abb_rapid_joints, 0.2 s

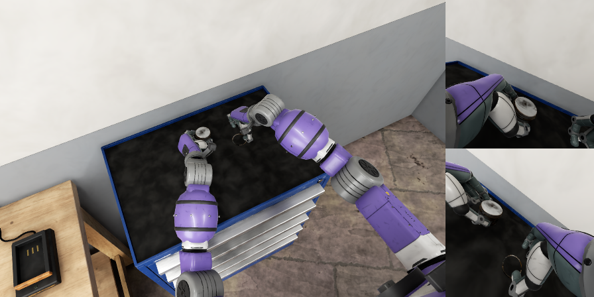R joints 108 8 -56 40 -130 68 -162, 744 -73 45, -2 4 -100, 99 16 -1, 33, tips 15 14 109, 15 80 110, 6 43 74, -10 40 66. L joints 85 14 -38 66 22 -46 83, 780 52 60, 47 -67 -57, -84 -53 -7, 28, tips 14 -17 124, 14 -75 125, 6 -45 63, -10 -43 55. Torso joints 418. Camera 209 214 840, 52 -22 -82, -44 -90 -4
T_ROB_R: MoveAbsJ [108.4,8.1,-56.0,40.1,-129.8,67.6,-161.7], vmax, fine, tool0;
T_ROB_R: g_MoveTo 32.9;
T_ROB_R: Set_thumb [15.1,13.9,109.4];
T_ROB_R: Set_index [15.3,80.2,110.0];
T_ROB_R: Set_middle [6.0,43.4,74.5];
T_ROB_R: Set_ring [-9.9,39.9,66.0];
T_ROB_L: MoveAbsJ [85.2,13.6,-37.6,65.8,22.4,-46.2,83.1], vmax, fine, tool0;
T_ROB_L: g_MoveTo 28.0;
T_ROB_L: Set_thumb [13.7,-16.7,124.2];
T_ROB_L: Set_index [14.3,-74.7,125.0];
T_ROB_L: Set_middle [6.2,-44.6,62.7];
T_ROB_L: Set_ring [-10.1,-43.5,55.3];
Set_torso [417.9];

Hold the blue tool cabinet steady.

T_ROB_R: MoveAbsJ [107.3,7.8,-57.4,38.8,-131.0,65.4,-162.3], vmax, fine, tool0;
T_ROB_R: g_MoveTo 33.1;
T_ROB_R: Set_thumb [15.1,13.7,109.4];
T_ROB_R: Set_index [14.9,80.0,110.1];
T_ROB_R: Set_middle [5.9,43.7,74.8];
T_ROB_R: Set_ring [-9.9,39.9,66.1];
T_ROB_L: MoveAbsJ [83.6,11.3,-36.1,61.4,17.6,-40.4,86.6], vmax, fine, tool0;
T_ROB_L: g_MoveTo 12.7;
T_ROB_L: Set_thumb [15.8,-37.7,120.1];
T_ROB_L: Set_index [17.1,-54.0,120.2];
T_ROB_L: Set_middle [6.3,-44.6,62.6];
T_ROB_L: Set_ring [-10.1,-43.5,55.2];
